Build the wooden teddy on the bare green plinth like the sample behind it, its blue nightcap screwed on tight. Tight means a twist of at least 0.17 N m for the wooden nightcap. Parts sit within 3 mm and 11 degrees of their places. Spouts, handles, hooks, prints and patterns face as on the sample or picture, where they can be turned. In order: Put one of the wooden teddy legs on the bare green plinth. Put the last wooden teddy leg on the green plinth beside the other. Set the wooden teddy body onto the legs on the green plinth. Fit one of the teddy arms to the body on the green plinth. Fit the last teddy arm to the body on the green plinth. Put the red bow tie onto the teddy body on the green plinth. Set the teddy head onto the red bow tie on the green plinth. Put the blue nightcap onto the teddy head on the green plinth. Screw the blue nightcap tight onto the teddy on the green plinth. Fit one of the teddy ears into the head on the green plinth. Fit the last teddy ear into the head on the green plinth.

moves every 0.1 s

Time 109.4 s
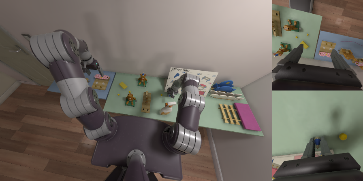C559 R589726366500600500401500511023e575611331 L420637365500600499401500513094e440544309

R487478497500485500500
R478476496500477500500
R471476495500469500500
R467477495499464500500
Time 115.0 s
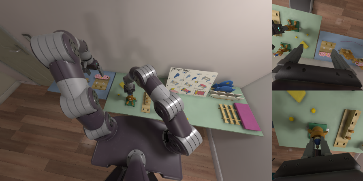C559 R484695355501600499599500513023e507583318 L420637365500600499401500513094e441544309

R501504499
hold
hold
R500501499500508500500
R500501499500518500500
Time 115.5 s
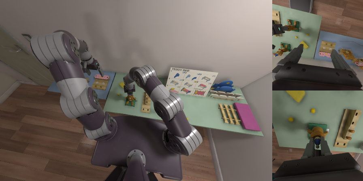C559 R484696355501600499600500510023e507584319 L420637365500600499401500513094e441544309

R500501499500532500500
R500501499500544500500
R500501499501552500500
R500501499501557500500
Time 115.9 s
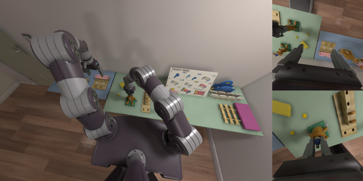C559 R483696355500600500589499454023e507584319 L420637365500600499401500513094e441544309

R500501500500558501500
R500501500500558501500
R500501500500558501500
R500501500500558500500
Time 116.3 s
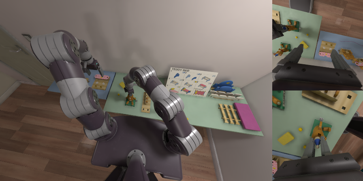C559 R483696355500600500526500403023e507584319 L420637365500600499401500513094e441544309

R500501500500559500500
R500501500500559501500
R500501500500558501500
R501501500500558501500
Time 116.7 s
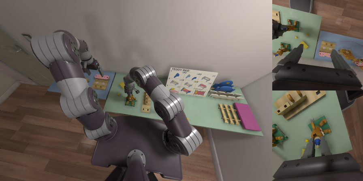C559 R483696355500600499445500416023e507584319 L420637365500600499401500513094e440544310

R501501500500558500500
R501501500500558500500
R501501500501558501500
R501501500501558501500
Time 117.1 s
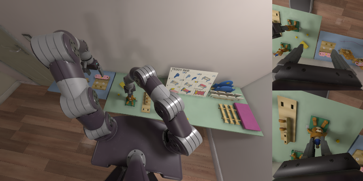C559 R484696355500600500401500484023e507584319 L420637365500600499401500513094e441544310

R501501500500559500500
R501501500500558500500
R501501500500558501500
R501501500500559501500
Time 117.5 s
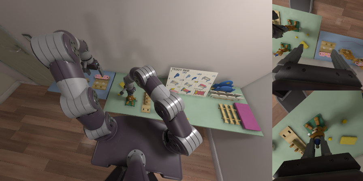C559 R484696355500600500422500562023e507584319 L420637365500600499401500513094e441544310

R501501500501559500500
R501501499501558500500
R501501499500558500500
R501501499500558501500
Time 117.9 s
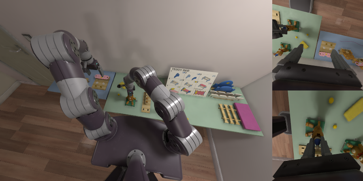C559 R484696355500600500494500600022e507584318 L420637365500600499401500513094e441544309

R501501499501556501500
R501501499500551500500
R501501499500539500500
R501501499500526500500
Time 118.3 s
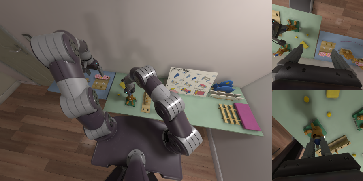C559 R484696355500600500560500580022e507584318 L420637365500600499401500513094e441544309

R501501499500513500500
hold
hold
R501501499500500500511
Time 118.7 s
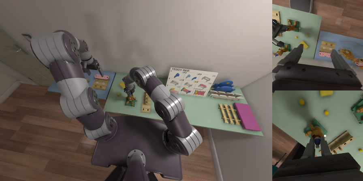C559 R484696355500600500569500573022e507584318 L420637365500600499401500513094e441544309

hold
hold
hold
R501499499500499500500
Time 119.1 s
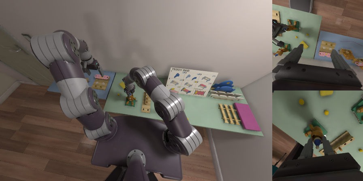C559 R484696355500600500569500573033e507584318 L420637365500600499401500513094e441544309

R501499499500492500500
R501499499500482500500
R500499499501467500500
R500499499501454500500
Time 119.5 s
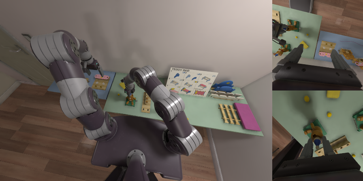C559 R484696355500600500548500588033e507584318 L420637365500600499401500513094e441544309

R501499499500445500500
R501499499500442500500
R501499499500440500500e499498503 Le500502501
R501499499500440500500
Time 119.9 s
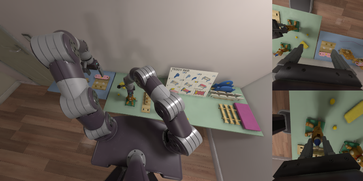C559 R484696355500600500468500595033e507584318 L420638365500600499401500513094e441544309

R501499499500440500500
R501499499500440500500
R501499499500440500500
R501499499500440500500
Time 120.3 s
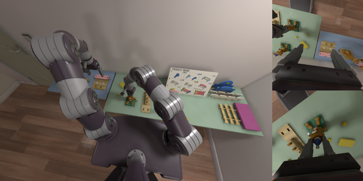C559 R484696355500600500407500537033e507584319 L420638365500600499401500513094e441544309

R500499499501441500500
R500499499501440500500
R501499499500441500500
R501499499500441499500
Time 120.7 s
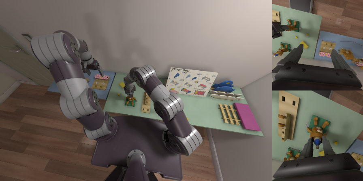C559 R484696355500600500411500454033e507584319 L420638365500600499401500513094e441544309

R501499499500441500500
R501499498500440500500
R501499499501440500500
R501499499501440500500
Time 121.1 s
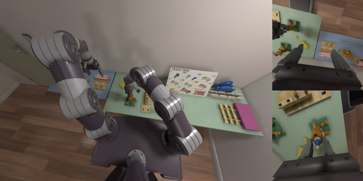C559 R484696355500600500478500402033e507584318 L420638365500600499401500513094e441544309

R501499499500441500500
R501499499500440500500
R501499499500440500500
R501499498501440500500
